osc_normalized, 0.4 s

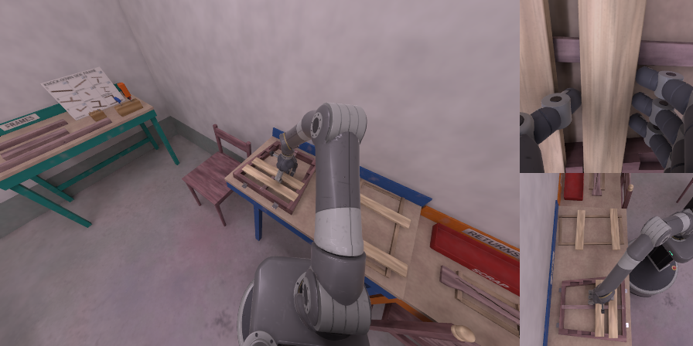R 658 75 50, 3 -2 -100, 84 -54 4, 55, tips 0 -39 175, 30 39 178, 0 39 178, -30 39 178. Base. Camera 16 163 854, 63 5 -77, 8 -100 0

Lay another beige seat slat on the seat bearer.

[-0.013, -0.048, 0.264, 0.091, -0.113, 0.000, 0.24, 0.000, -0.013, 0.000, 0.000, 0.000, 0.000, 0.000, 0.000, 0.000, 0.000, 0.000, 0.000, 0.000, 0.000, 0.000]
